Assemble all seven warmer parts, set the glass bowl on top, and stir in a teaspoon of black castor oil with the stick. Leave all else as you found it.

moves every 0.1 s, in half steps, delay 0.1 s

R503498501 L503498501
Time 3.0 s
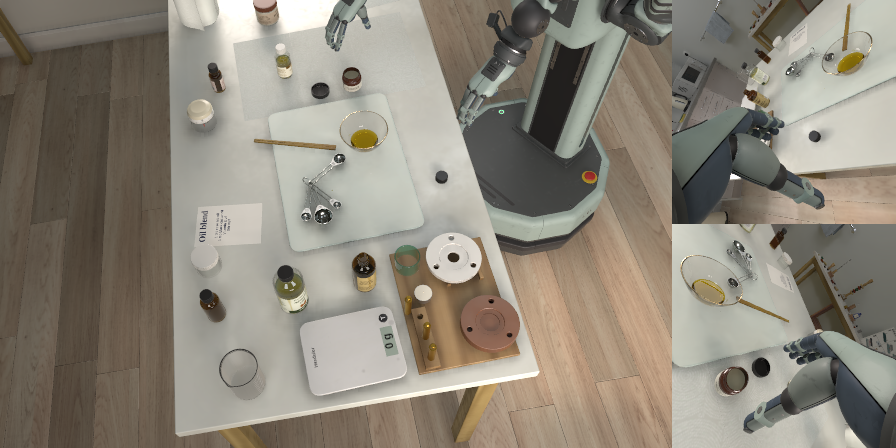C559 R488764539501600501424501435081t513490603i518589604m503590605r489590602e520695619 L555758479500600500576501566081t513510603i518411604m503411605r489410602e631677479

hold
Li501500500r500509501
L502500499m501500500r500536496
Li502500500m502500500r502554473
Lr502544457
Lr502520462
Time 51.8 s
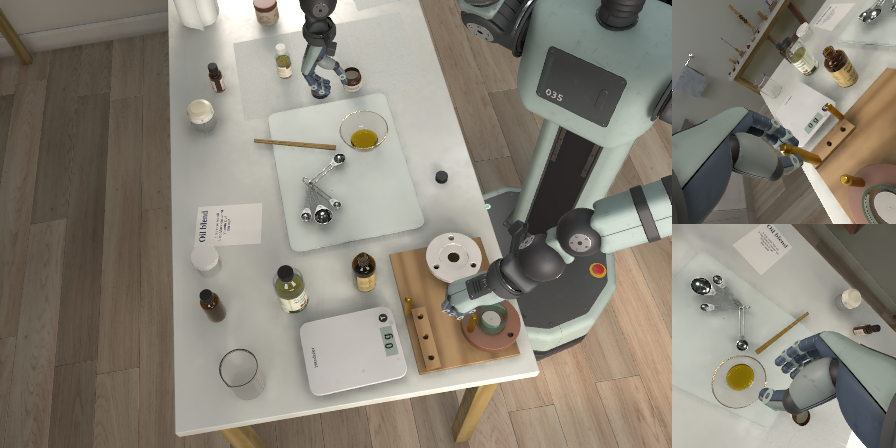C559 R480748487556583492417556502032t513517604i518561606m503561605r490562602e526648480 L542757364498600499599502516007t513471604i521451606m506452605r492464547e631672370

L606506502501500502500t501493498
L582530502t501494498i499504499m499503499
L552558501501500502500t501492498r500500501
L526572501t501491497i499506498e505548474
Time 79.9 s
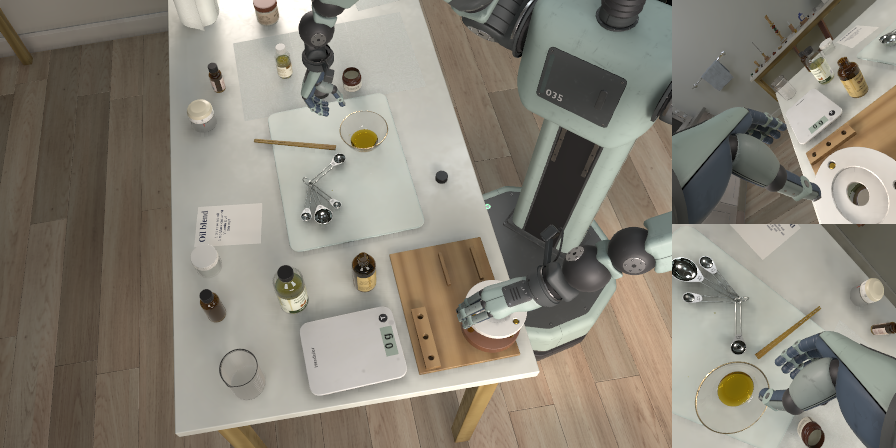C559 R477770488556582492417556502032t513517604i518561606m503561605r490562602e509660480 L546755360479597514594517530075t512505605i518417606m503417606r490417603e642679365

R503530501 L509484447528478511500
R503512501 L509484445528478511500
L512484444528478511500
L512484444527478509500
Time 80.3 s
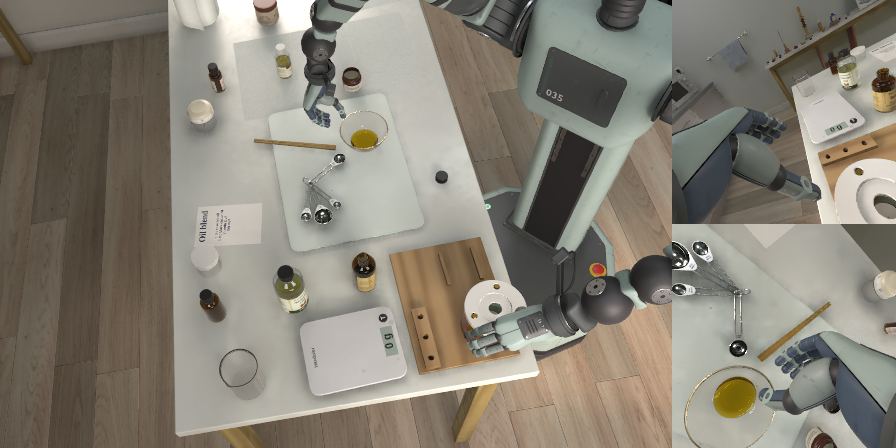C559 R477776488556583492417556502032t513517604i518561606m503561605r490562602e506663480 L547752349468590529586515548075t512505605i518417606m503417606r490417603e648684363

L510484444529478508500
L509484447530478510500
L509486447528478511500
L511486446528478511500
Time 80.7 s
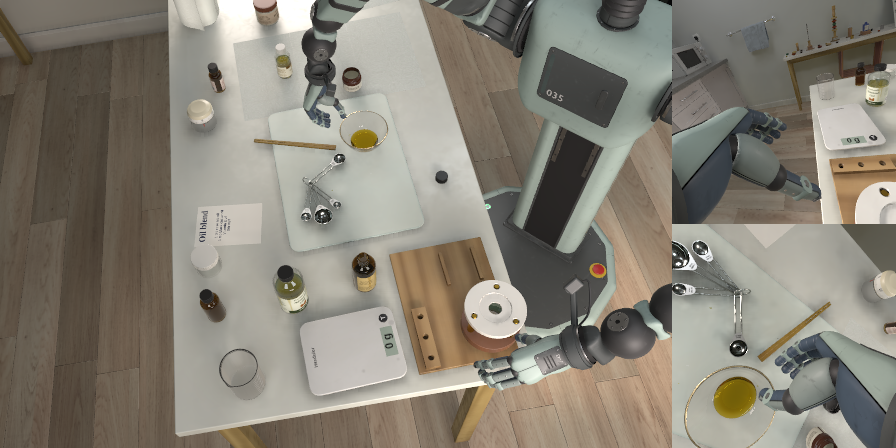C559 R477776488556583492417556502032t513517604i518561606m503561605r490562602e507663480 L549748338457580541577509564075t512505605i518417606m503417606r490417603e650688362

L510486449525480509500
L508488460520484507500
L505490474515488505500
L502494489
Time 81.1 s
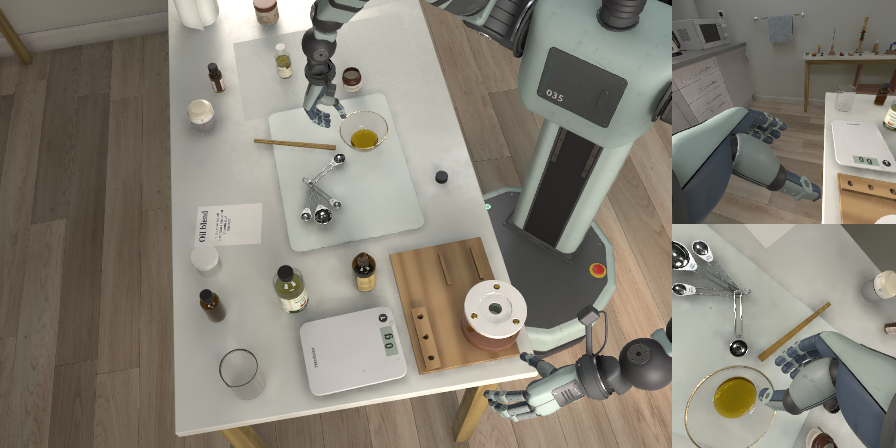C559 R478776488556583492417556502032t513517604i518561606m503561605r490562602e507663480 L550746328446570547567501574075t512505605i518417606m503417606r490417603e651692361

hold
hold
hold
hold
R501508502t500501500i500497500m500498500r500498500
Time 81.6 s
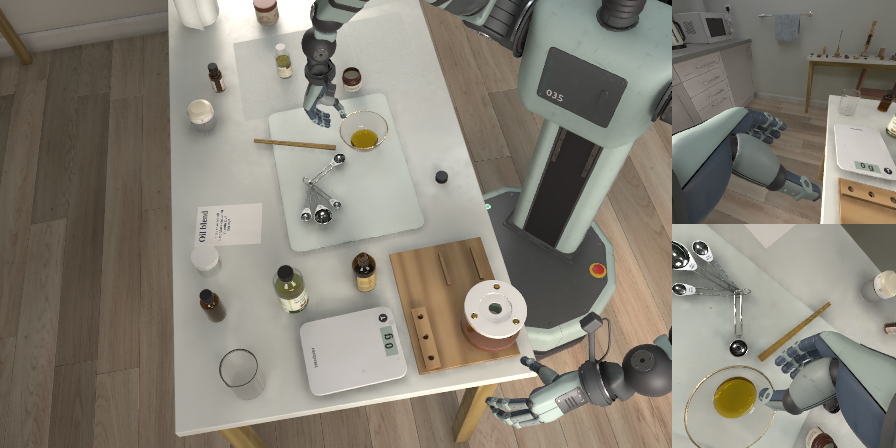C559 R477776488556583492417556502032t513517604i518561606m503561605r490562602e507663480 L550745327445569548566500575075t512505605i518417606m503417606r490417603e651692360

R498520501i500498500m500499500r500497500
R496534501t500508499i500495499m500498499
R499544503t500501500i500499500m500499500
R511546500t500501500i500499500
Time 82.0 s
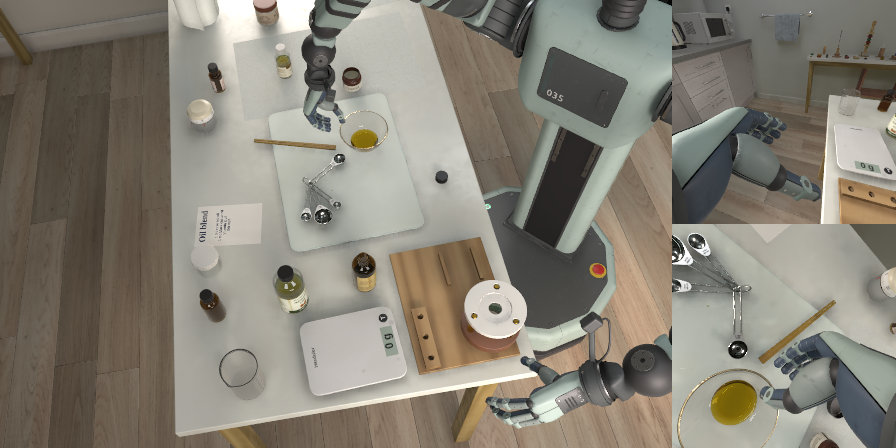C559 R477783488556583492417556502025t513521604i518557605m503559605r490559602e502667480 L550745327445569548566500575075t512505605i518417606m503417606r490417603e651692360

R521542498t501508499i500495499m500497500
R523532498t500500501i500501500m500499500
R517520500
R511510500
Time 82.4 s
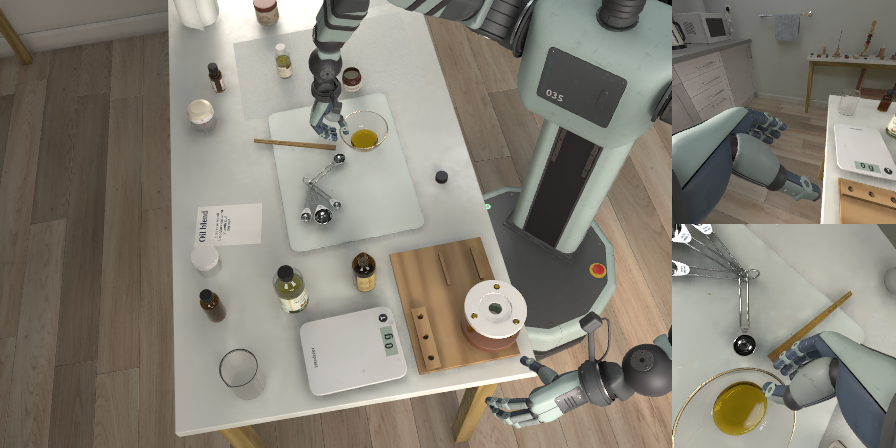C559 R481790487556583492417556502023t513522605i518557605m503558605r490559602e499672479 L550745327445569548566500575075t512505605i518417606m503417606r490417603e651692360

Rt500498500
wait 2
Rt500505500i500496500m500497500r500496500
Rt500506500i500495500m500495500r500495500
Ri500495500r500495500
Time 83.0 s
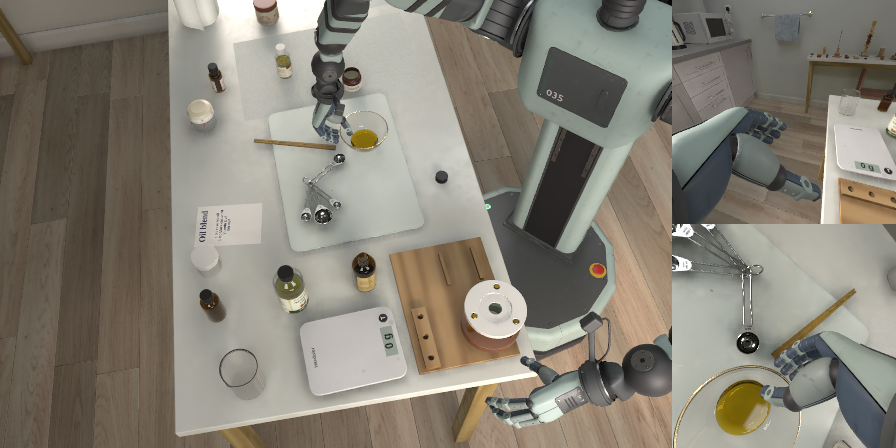C559 R481790487556583492417556502022t513522605i518557605m504557605r490557602e499672479 L550745327445569548566500575075t512505605i518417606m503417606r490417603e651692360

Rt500505500i500495500m500495500r500495500
Rt500505500i500495500m500495500r500495500
Rt500505500i500495500m500495500r500495500
Rt500505500i500494500m500495500r500495500
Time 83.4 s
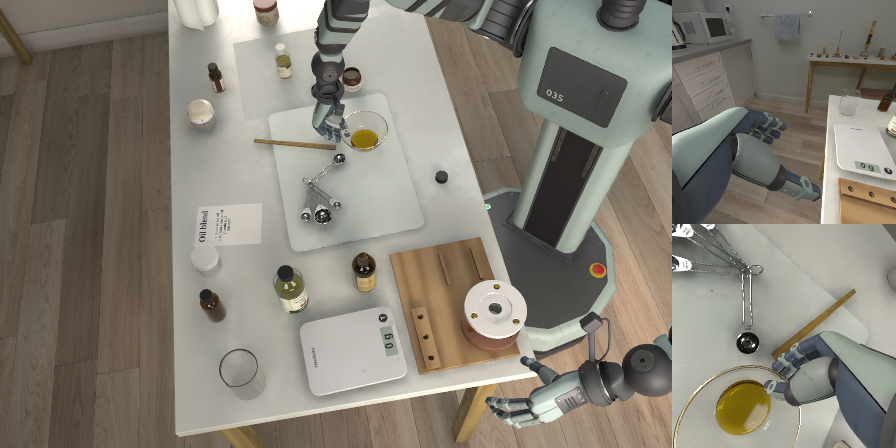C559 R481790487556583492417556502010t513528605i518551606m504550605r490551602e499672479 L550745327445569548566500575075t512505605i518417606m503417606r490417603e651692360

Rt500505500i500494500m500495500r500495500
Rt500500499i500494500m500495500r500494500
Ri500495500m500495500r500495500
Rt501512496i499494497m500498499r500495500
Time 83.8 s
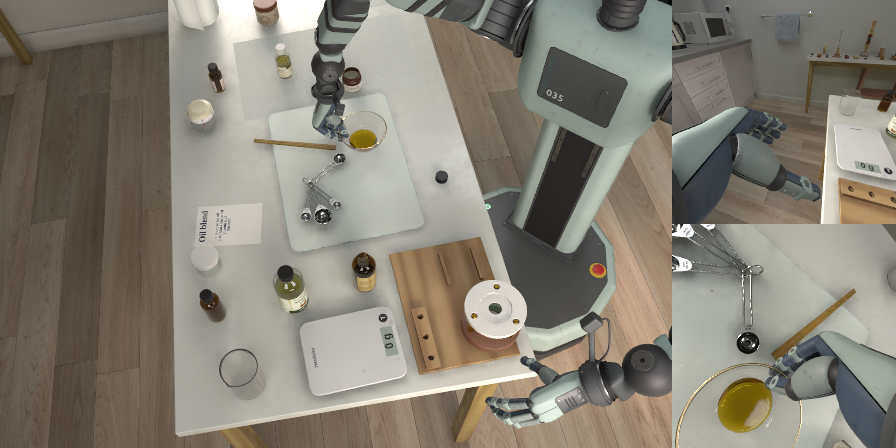C559 R481790487556583492417556502002t513531605i518544606m503545606r490545603e499672479 L550745327445569548566500575075t512505605i518417606m503417606r490417603e651692360

Rt502523491i499490495m500497497
Rt504530486i499487493m500495496
Rt503527487r501495498
Ri499484492m501493496r501494497
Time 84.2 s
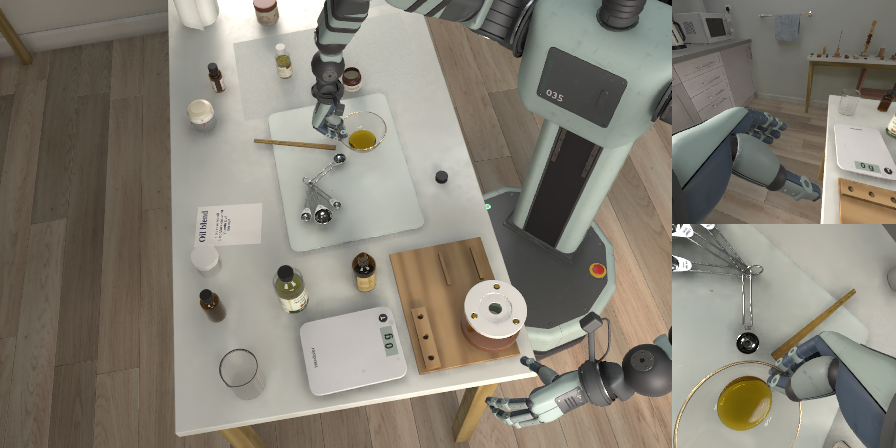C559 R481790487556583492417556502000t513535604i517545605m503545605r489542603e499672479 L550745327445569548566500575075t512505605i518417606m503417606r490417603e651692360

R501496502i500482491
R501488502r500497499
R502476499
R504464499
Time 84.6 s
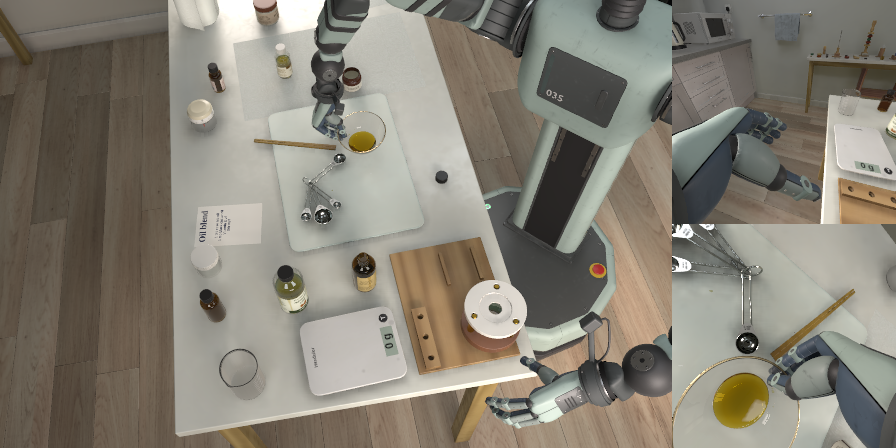C559 R481789487556583492417556502000t513535604i518545606m504544604r489539602e501670479 L550745327445569548566500575075t512505605i518417606m503417606r490417603e651692360

R509452490r501500500
R515446477
R525446454
R538450432r500498498
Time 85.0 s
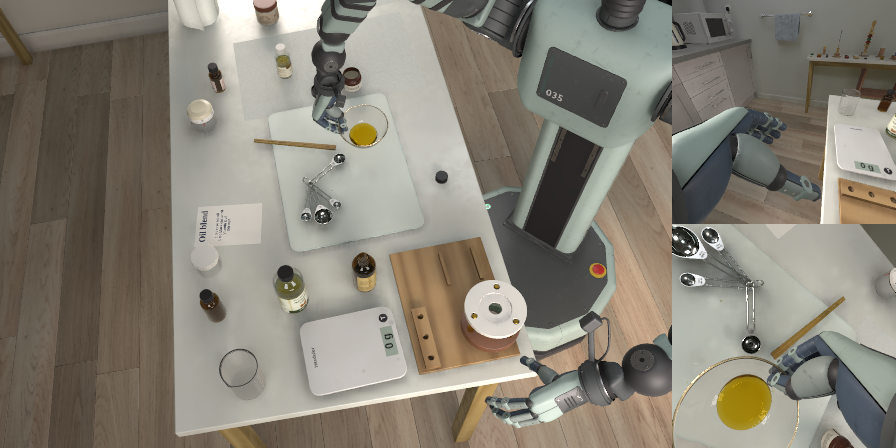C559 R483780484555583492417556502000t513535604i518545606m504544604r490540602e509662476 L550745327445569548566500575075t512505605i518417606m503417606r490417603e651692360

R546450415
R549452412
R550452409
R550454409e582476457 L503498503
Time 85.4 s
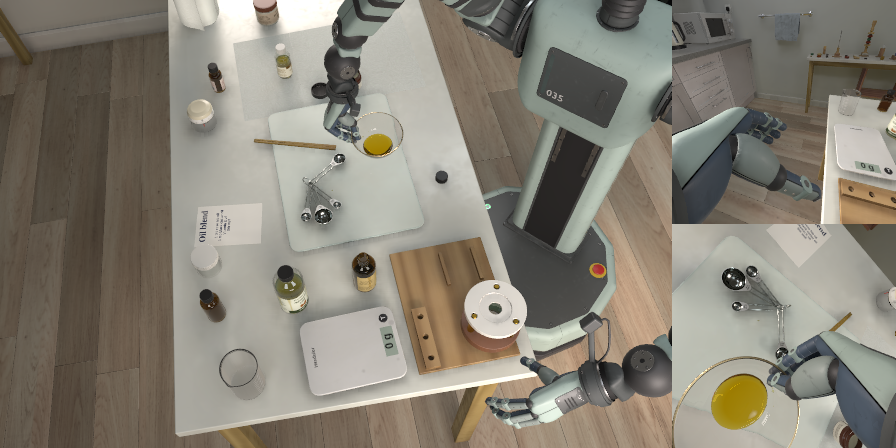C559 R492770466555583493417555502000t513535604i518545606m504544604r489539601e525654467 L550745327445569548566500575075t512505605i518417606m503417606r490417603e651692360

R552460407
R551466405
R550472403
R551480405
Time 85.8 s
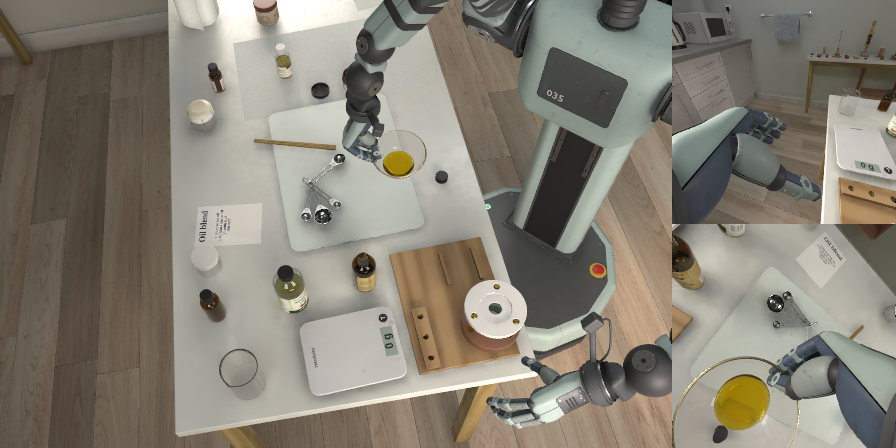C559 R502762446555583493417555502000t513535604i518545606m504544604r489539601e541651459 L551745327445569548566500575075t512505605i518417606m503417606r490417603e651692361

R553488404e532498488
R552492402e508498499
R551494400e495502498
R551498400e491510488
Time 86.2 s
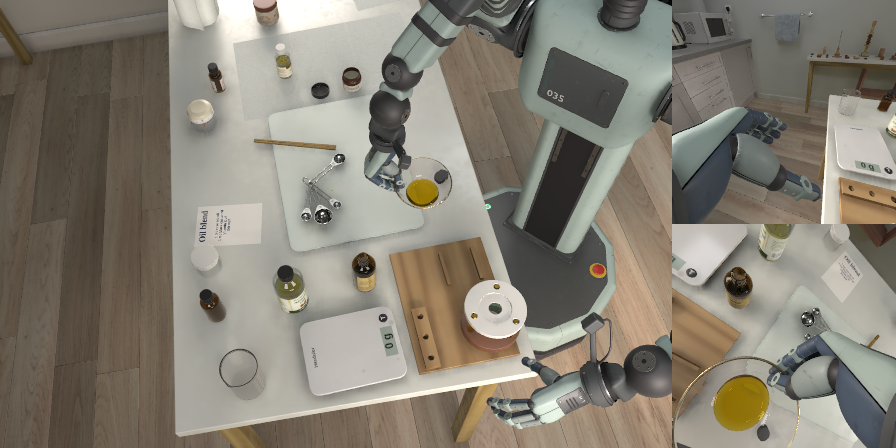C559 R513760425555583493417555502000t513535604i518545606m504544604r489539601e545651458 L551745327445569548566500575075t512505605i518417606m503417606r490417603e651692360

R552500402e488516479
R554498402e493522471
R554498402e491528467
R552498402e495534461
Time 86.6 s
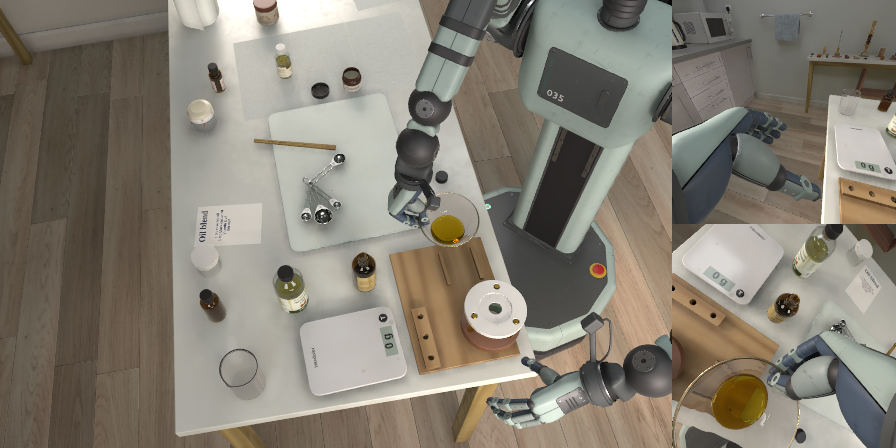C559 R524760404555583492417556502000t513535604i518545606m504544604r489539601e544655452 L550745327445569548566500575075t512505605i518417606m503417606r490417603e651692360

R551498405e494538457
R551498405e499544453
R549498410e501548452
R542498421e504548455
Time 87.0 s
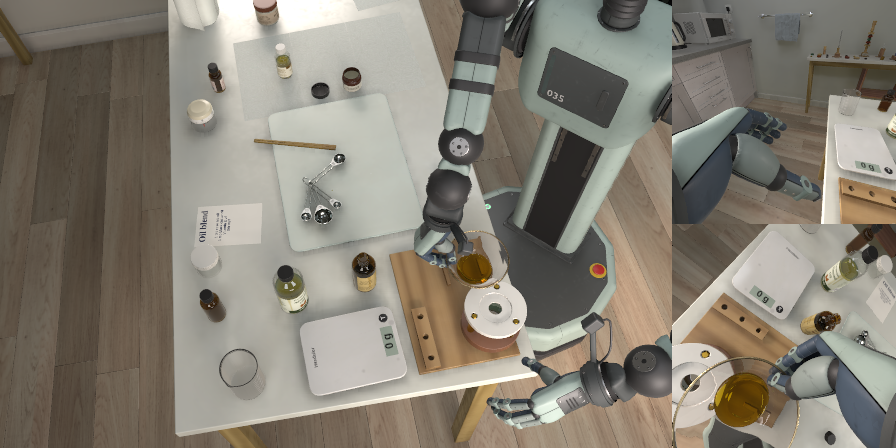C559 R535760383555583492417556502000t513535604i518545606m504544604r489539601e545663444 L551745327445569548566500575075t512505605i518417606m503417606r490417603e651692361

R532504440e501544463
R520514464t502524487r500499500e497538471
R511520483
R502518495
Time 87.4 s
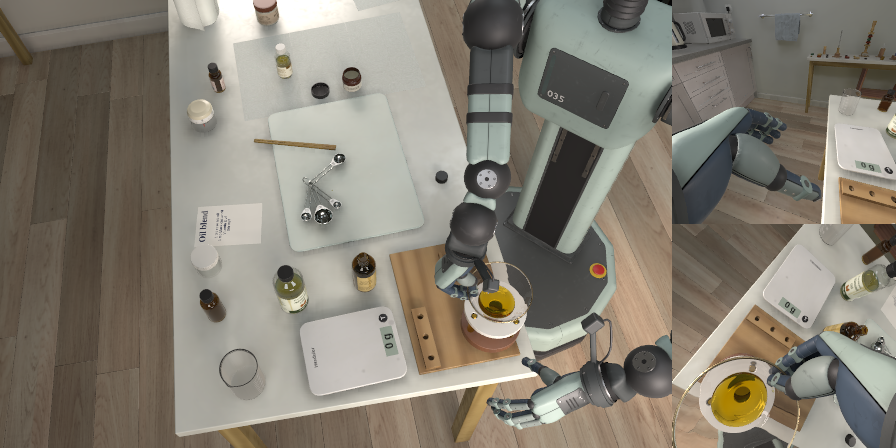C559 R541762371555583492417556502000t513535604i518545605m504545604r489539602e545670438 L551745327445569548566500575075t512505605i518417606m503417606r490417603e651692361

R499510503
R500504504
hold
hold
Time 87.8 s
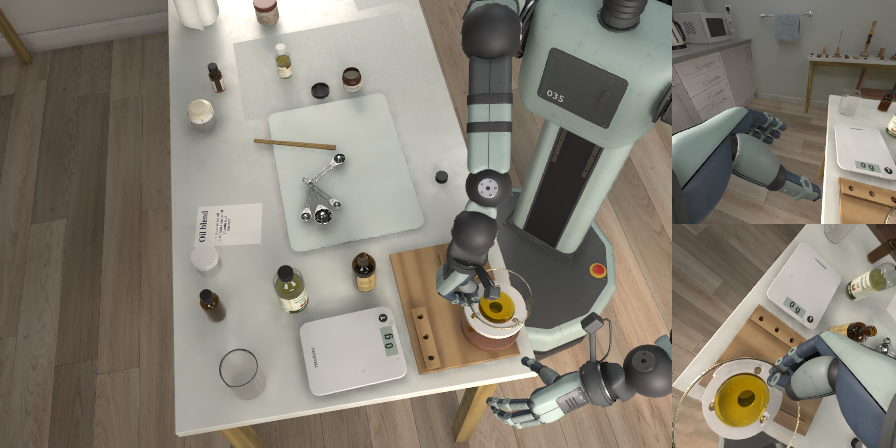C559 R541764371555583492417556502000t513535604i518545605m504544604r489539602e545671437 L551745327445569548566500575075t512505605i518417606m503417606r490417603e651692361

hold
hold
hold
R498496505
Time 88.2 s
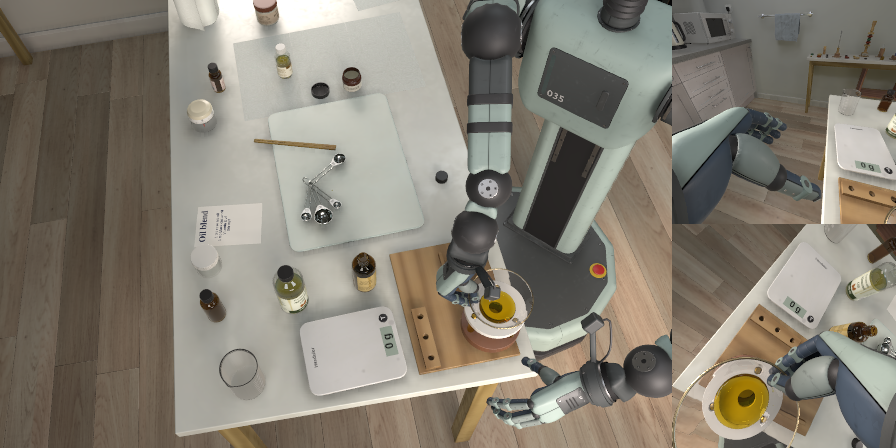C559 R541765371555583492417556502000t513535604i518545605m504544604r489539602e545671437 L551745327445569548566500575075t512505605i518417606m503417606r490417603e651692361

hold
R498498505
hold
hold
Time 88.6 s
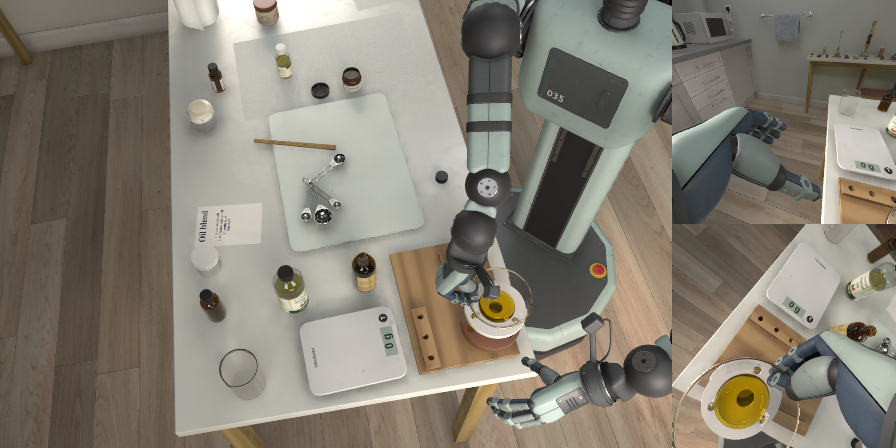C559 R541764371555583492417556502000t513535604i518545605m504544604r489539602e544671437 L551745327445569548566500575075t512505605i518417606m503417606r490417603e651692361

hold
R500498506496500500500
R500500511491500499500
R499502513489500500500t501524488
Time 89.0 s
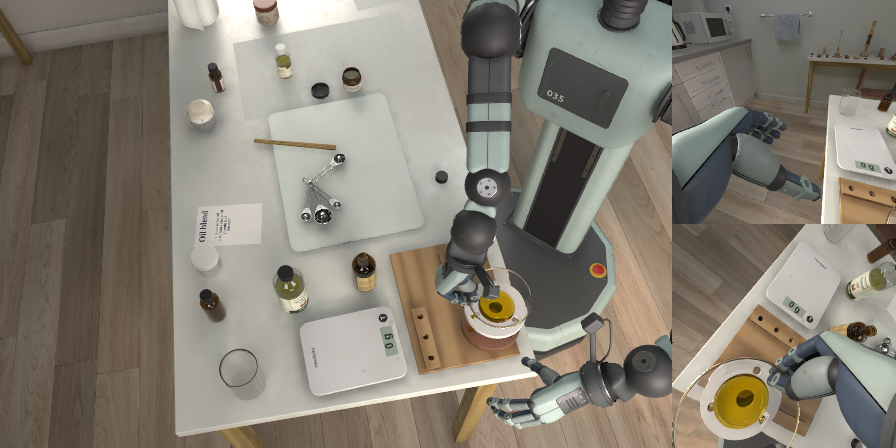C559 R541765371555583491417556501000t513535604i518545605m504544604r489539602e544669438 L551745327445569548566500575075t512505605i518417606m503417606r490417603e651692361

R498504511490500502500
R499506509494500500500
R500508504
R501508502
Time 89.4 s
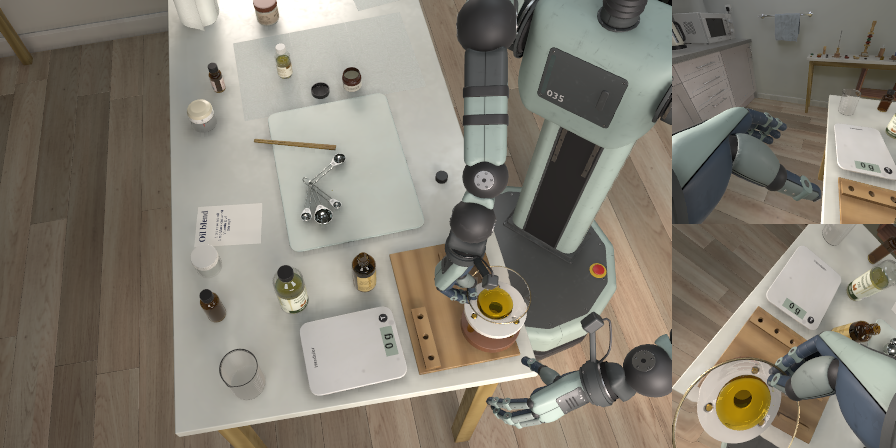C559 R541766373555582486417555498000t513535604i518545605m504544604r489539602e543668439 L551745327445569548566500575075t512505605i518417606m503417606r490417603e651692361

R501508502
R499508503
R500508504
hold
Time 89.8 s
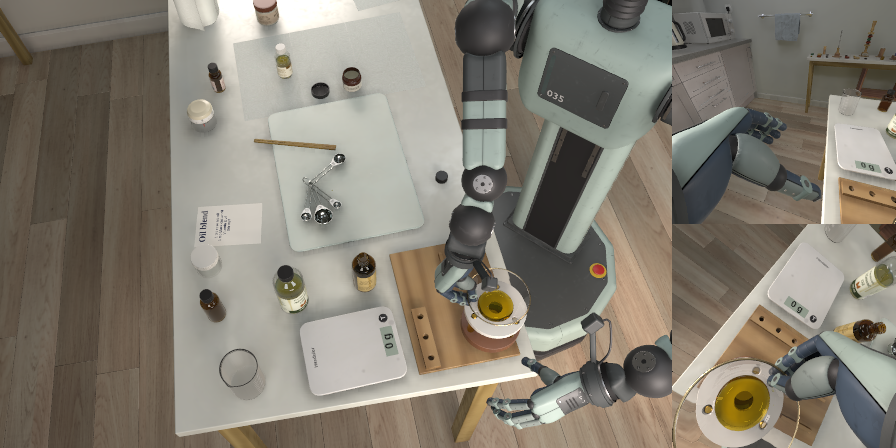C559 R541768373555582486417555498000t513535604i518544605m504544604r489539602e542670438 L551745327445569548566500575075t512505605i518417606m503417606r490417603e651692360

hold
R499498503
hold
hold
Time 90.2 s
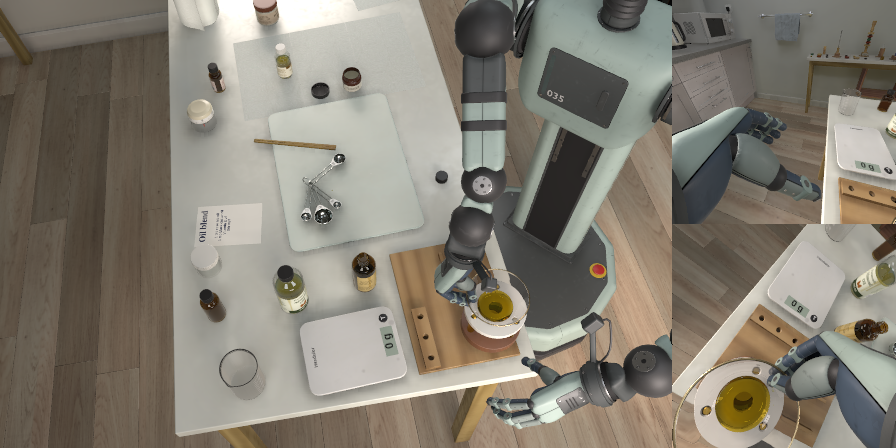C559 R541769373555582486417555498000t513535604i518544605m504544604r489539602e542670438 L551745327445569548566500575075t512505605i518417606m503417606r490417603e651692361

R499502503
R500504504
R501506504
R499498503
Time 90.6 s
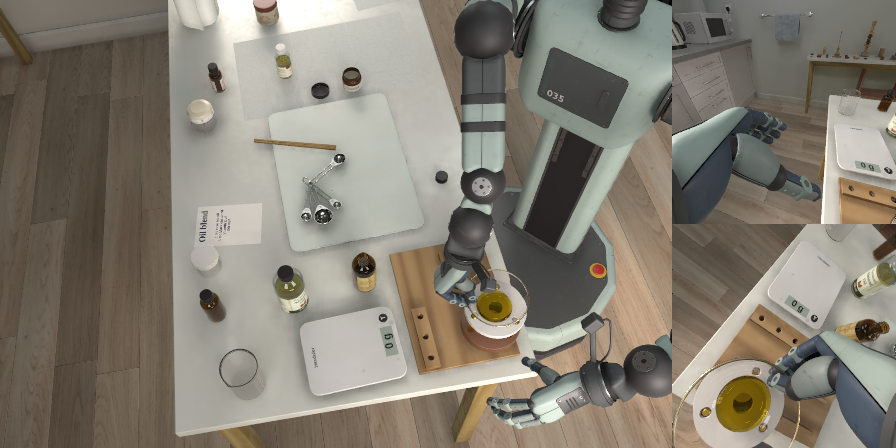C559 R541769373555582486417555498000t513535604i518544605m504544604r489539602e542670438 L551745327445569548566500575075t512505605i518417606m503417606r490417603e651692361

R499496503
hold
hold
Rm500494497r501498499
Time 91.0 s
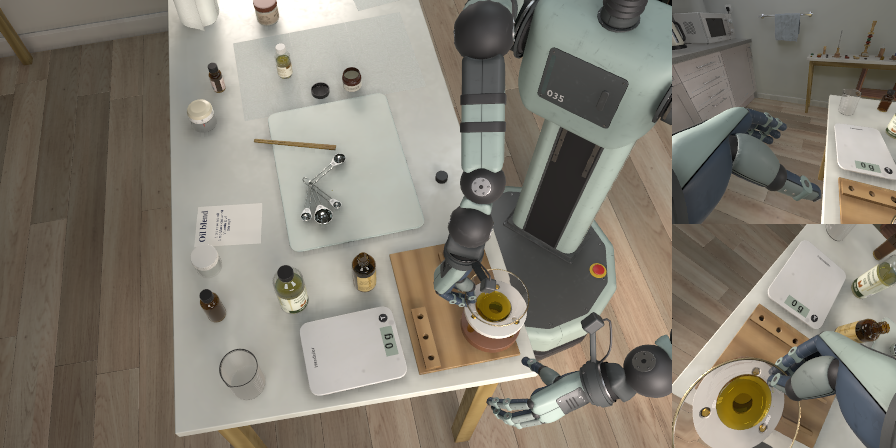C559 R541769373555582486417555498000t513535604i518544605m504544604r489539602e542670438 L551745327445569548566500575075t512505605i518417606m503417606r490417603e651692360

hold
Rt501521490i499485492m500495497
Rt500509497i500493497m500498499r500499500
R501498502t500499500i501500500m501500500r499500500
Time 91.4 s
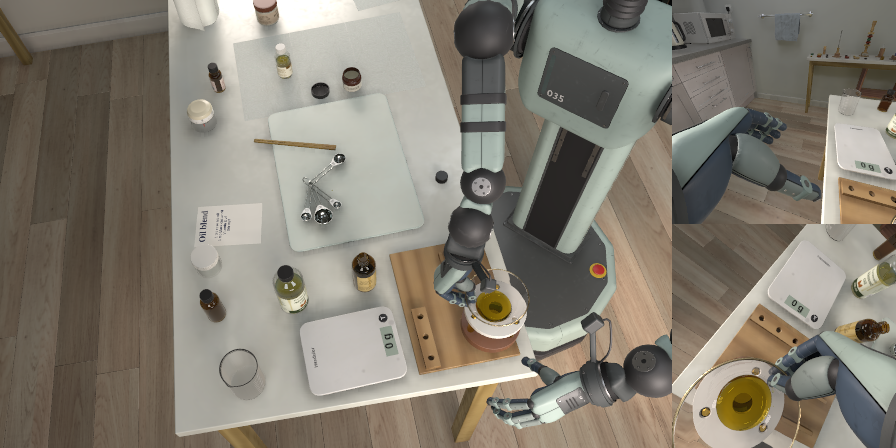C559 R541769373555582486417555498000t513535604i517545605m503544604r490539602e542670438 L551745327445569548566500575075t512505605i518417606m503417606r490417603e651692361

Ri500501500m500501500r500501500
Rm500501500
Rt500500499i499501500m500501500r500502500
Rt500499500i500502500m500503500r500503500
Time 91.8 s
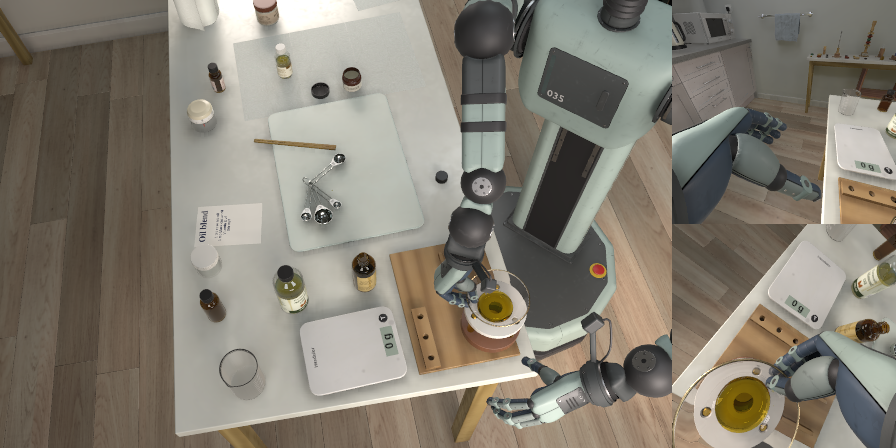C559 R541769373555582486417555498001t513532604i517546605m504546605r489540602e542670438 L551745327445569548566500575075t512505605i518417606m503417606r490417603e651692361

Rt500494500i500507500m500506500r500506500
Rt500490500i500510500m500510501r500515501
Rt500489500i500510500m500511501r500512500
Rt500493500m500507500
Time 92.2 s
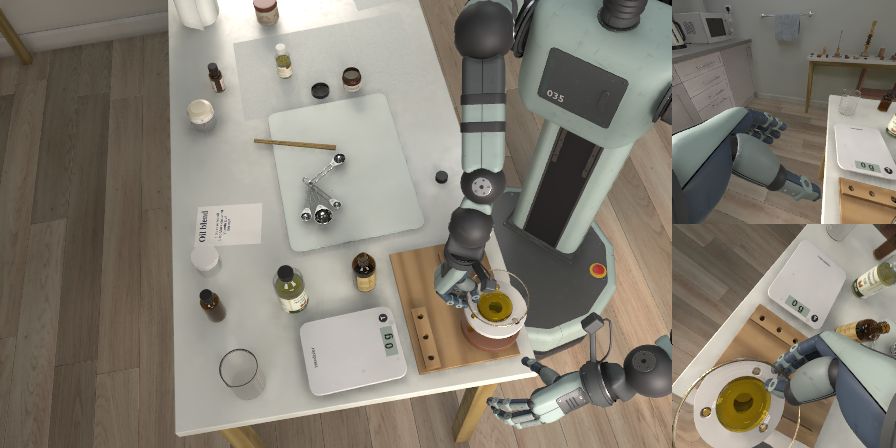C559 R541769373555582486417555498016t513525604i517554605m504553605r489550602e542670438 L551745327445569548566500575075t512505605i518417606m503417606r490417603e651692360

Rr500506500
Rm500501500r500505500
hold
R500498504
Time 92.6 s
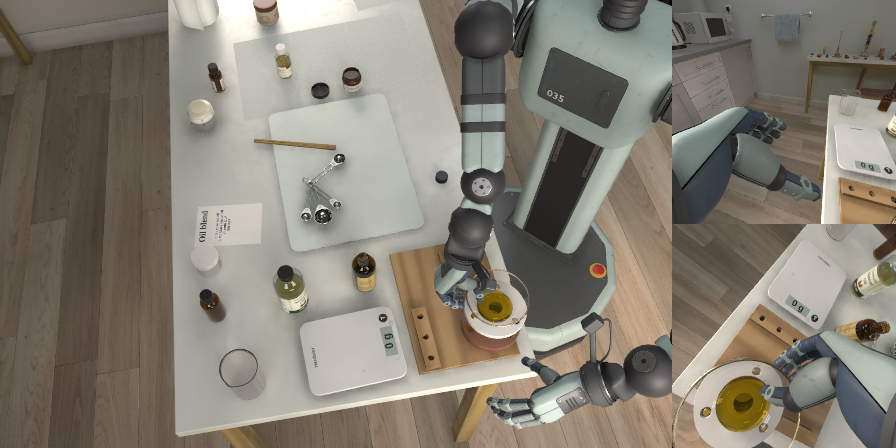C559 R541769373555582486417555498026t513520604i517558605m504558605r489558602e542670438 L551745327445569548566500575075t512505605i518417606m503417606r490417603e651692361

R496492506
R491486506
R483474507
R478464509
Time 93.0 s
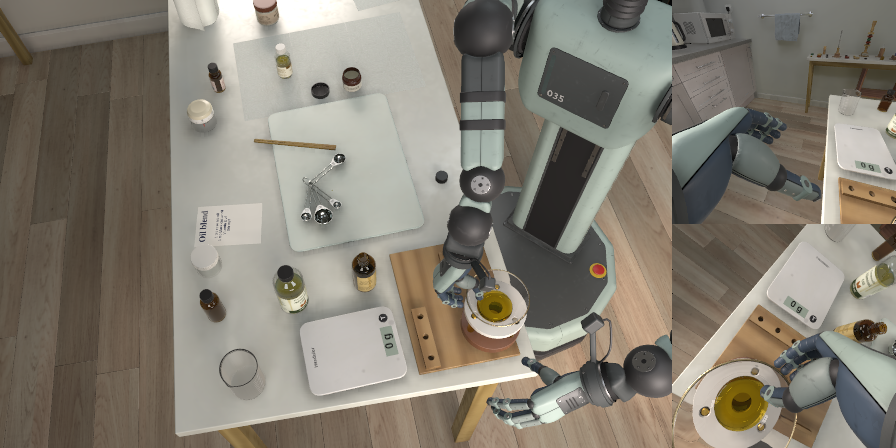C559 R540768373555582486417555498026t513520604i517558605m504559605r489559602e541669440 L551745327445569548566500575075t512505605i518417606m503417606r490417603e651692361

R478456509
R484454508
R490460506
R497470503
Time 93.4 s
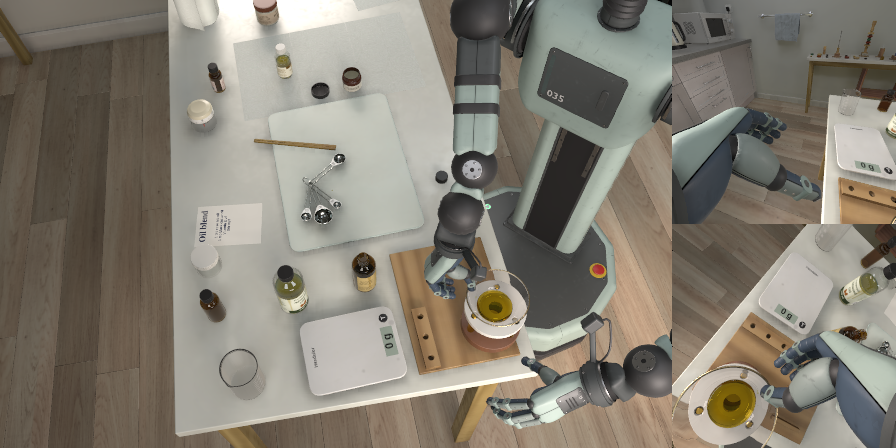C559 R536759374555582486417555498026t513520604i517558605m504559605r489559602e541664444 L551745327445569548566500575075t512505605i518417606m503417606r490417603e651692360

R499484503
hold
hold
hold
